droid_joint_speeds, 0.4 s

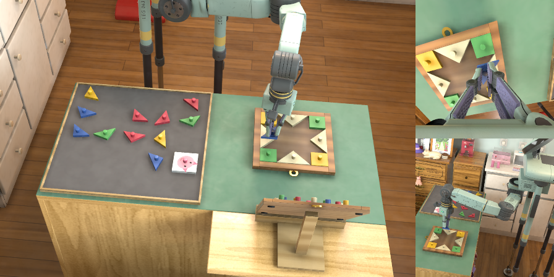R joints -82 99 81 88 81 100 8, 662 335 825, 0 -1 -100, -26 -96 1, 10. Torso joints 523. Base. Camera 1782 208 2022, -66 -4 -75, -9 100 3

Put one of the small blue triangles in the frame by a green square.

[0.01, -0.04, 0.05, -0.03, 0.05, -0.04, 0.03, 1.00, 0.000, 0.000, 0.000, 0.000]
